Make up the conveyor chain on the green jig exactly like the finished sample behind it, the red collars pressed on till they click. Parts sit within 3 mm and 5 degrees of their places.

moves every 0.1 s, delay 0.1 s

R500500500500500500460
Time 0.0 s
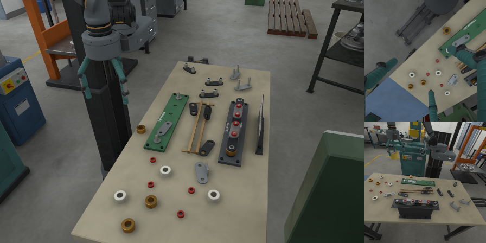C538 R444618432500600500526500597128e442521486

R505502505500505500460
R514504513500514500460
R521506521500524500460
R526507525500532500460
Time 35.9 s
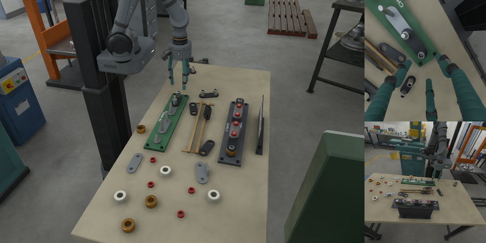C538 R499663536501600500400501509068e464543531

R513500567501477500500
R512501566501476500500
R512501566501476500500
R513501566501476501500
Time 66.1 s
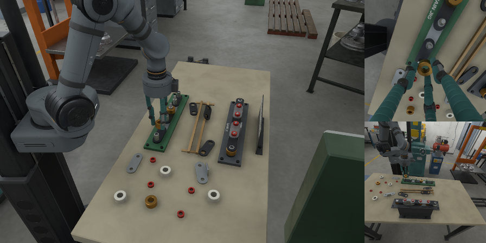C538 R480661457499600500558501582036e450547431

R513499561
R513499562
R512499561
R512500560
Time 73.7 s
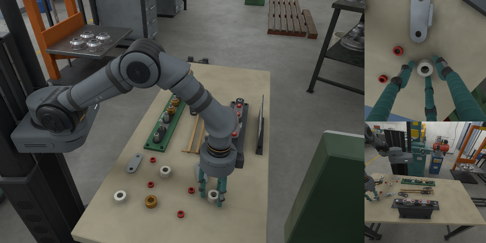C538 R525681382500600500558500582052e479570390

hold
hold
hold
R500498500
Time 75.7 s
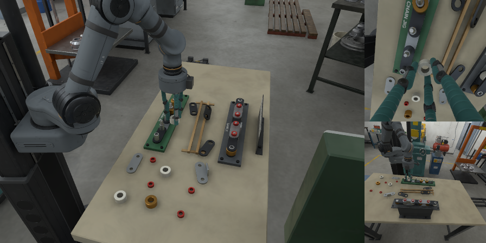C538 R491661460501600499570500572036e456548430

R481502545
R487502530501501500500
R493501514
hold
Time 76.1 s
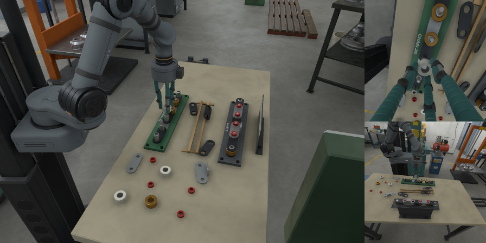C538 R484661477500600500571500570036e455549442

R500500500
hold
hold
R500504499
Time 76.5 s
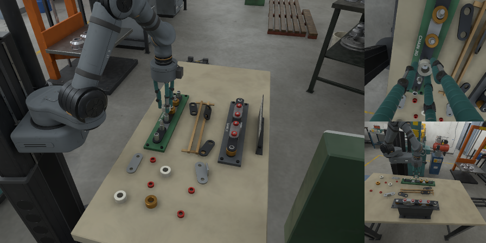C538 R483661478500600500571500570036e455549443

R500509499
R500511500
R500512500
R501511500
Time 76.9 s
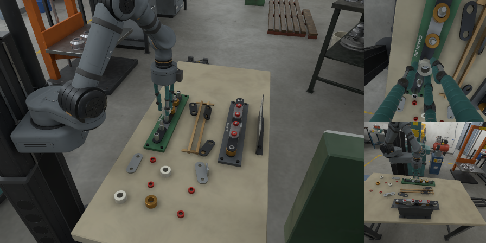C538 R483665478500600500571500570036e456551444

R500510500e501507500
R500511500
R500513500
R500513500
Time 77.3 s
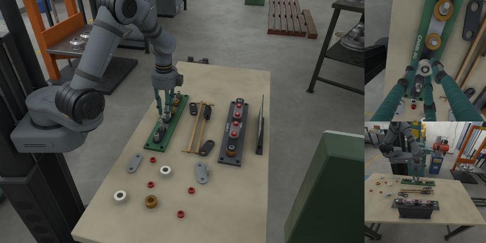C538 R483670477500600500571500570036e457554445

R500511500
R500507500
R500504500
hold
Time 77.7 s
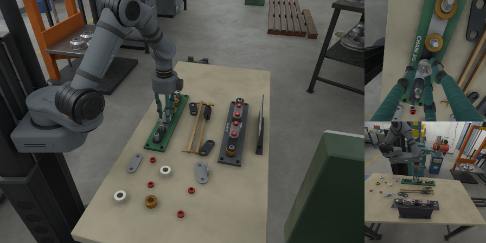C538 R483674477500600500571500570036e458556447

hold
R500500500500500500517
hold
hold
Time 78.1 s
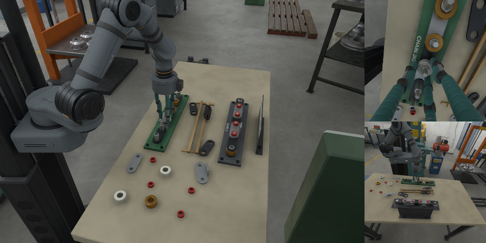C538 R483675478500600500571500570039e458556447

hold
hold
hold
R500498500
R500486498
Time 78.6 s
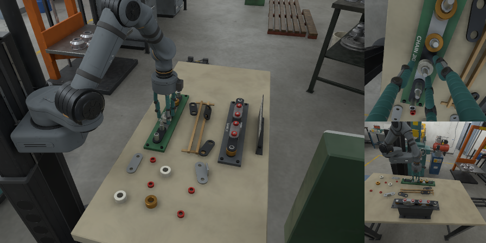C538 R483675477500600500571500570053e458556447

R500473495
R500471485
R500477473
R501487456
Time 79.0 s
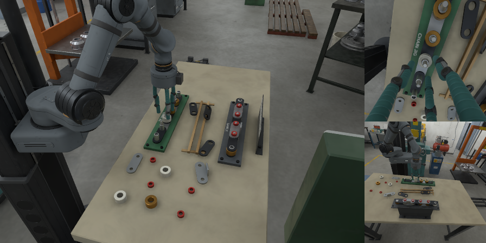C538 R483664473501600501571499570053e454549438

R501495442
R501500435
R501502435
R501503435
